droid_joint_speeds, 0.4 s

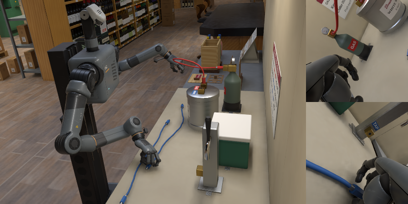R joints -10 48 -55 123 -28 -98 90, 343 -270 6, -4 -35 -94, 82 -54 17, 18, tips 16 22 107, 26 70 109, 6 44 75, -13 40 66. L joints -21 47 35 115 73 -66 -48, 443 551 193, 29 22 -93, -83 54 -13, 18, tips 17 -22 108, 26 -70 109, 6 -44 75, -13 -40 66. Torso joints 682. Base. Camera 611 -1353 872, -18 89 -42, 98 16 -9

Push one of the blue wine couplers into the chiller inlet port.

[0.00, 0.00, 0.00, -0.01, 0.00, 0.01, 0.01, 0.81, 0.003, 0.001, 0.002, 0.000, 0.000, 0.000, 0.000, 0.000, 0.000, 0.000, 0.000, 0.000, 0.00, 0.00, 0.00, 0.01, 0.00, 0.00, 0.00, 0.81, 0.000, 0.000, 0.000, 0.000, 0.000, 0.000, 0.000, 0.000, 0.000, 0.000, 0.000, 0.000, -0.001, 0.000, 0.000, 0.000]
